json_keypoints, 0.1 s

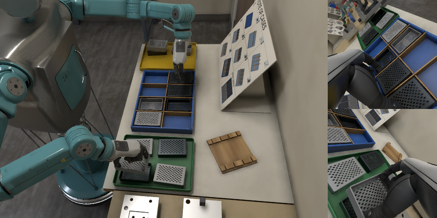R 441 -327 86, 0 3 -100, 93 36 1, 48, tips 16 1 124, 23 92 126, 5 36 74. L 562 86 106, 1 15 -99, -1 99 15, 55, tips 15 1 124, 16 -95 125, 7 -43 74. Base. Camera 647 -716 826, -13 63 -76, 99 11 -8
{"right": {"points": [441.3, -330.3, 206.1, 409.2, -339.6, 85.9, 472.8, -314.8, 86.4], "thumb": [16.2, 0.6, 124.4], "index": [22.7, 92.2, 126.2], "middle": [5.4, 35.5, 74.1]}, "left": {"points": [561.8, 68.2, 224.7, 562.2, 123.0, 111.6, 562.7, 48.7, 100.5], "thumb": [15.3, 1.0, 124.3], "index": [15.6, -95.2, 124.9], "middle": [6.5, -43.1, 73.6]}, "base": [0.0, 0.0, 0.000]}

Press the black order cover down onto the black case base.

{"right": {"points": [452.3, -322.9, 217.6, 416.1, -321.4, 96.9, 487.2, -292.5, 100.4], "thumb": [15.4, -4.9, 123.2], "index": [22.4, 97.6, 125.0], "middle": [5.4, 35.6, 73.9]}, "left": {"points": [562.0, 76.6, 236.2, 562.7, 120.1, 117.6, 563.9, 41.2, 114.9], "thumb": [15.4, 3.5, 124.3], "index": [15.7, -97.1, 124.9], "middle": [6.6, -43.1, 73.7]}, "base": [0.1, 0.0, 0.000]}
